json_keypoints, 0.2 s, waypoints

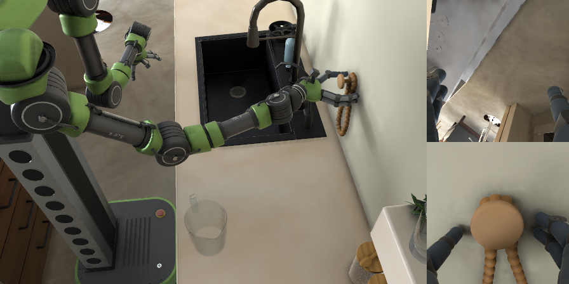R 881 16 1112, 100 -2 0, -2 -100 0, 93, tips 0 -55 146, 12 55 147, -12 54 147. L 168 582 809, 14 41 -90, -81 -48 -34, 126, tips 0 75 145, 12 -74 147, -12 -74 147. Camera 461 -887 1979, -1 64 -77, 100 -7 -7
{"right": {"points": [761.3, 18.4, 1111.6, 882.5, 72.1, 1111.9, 880.1, -40.4, 1111.7], "thumb": [0.0, -55.1, 145.6], "index": [11.5, 55.1, 147.2], "middle": [-11.5, 54.0, 147.2]}, "left": {"points": [151.2, 532.9, 917.1, 108.7, 546.7, 783.9, 227.1, 616.5, 833.5], "thumb": [0.0, 75.2, 145.4], "index": [11.5, -74.1, 146.5], "middle": [-11.5, -74.1, 146.5]}}

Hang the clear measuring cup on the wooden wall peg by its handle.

{"right": {"points": [761.2, 15.6, 1111.5, 881.6, 88.0, 1112.2, 880.8, -58.1, 1111.4], "thumb": [0.0, -73.2, 146.1], "index": [11.5, 72.3, 146.7], "middle": [-11.5, 72.6, 146.7]}, "left": {"points": [151.3, 531.9, 917.7, 108.7, 546.2, 784.5, 227.3, 615.6, 834.2]}}
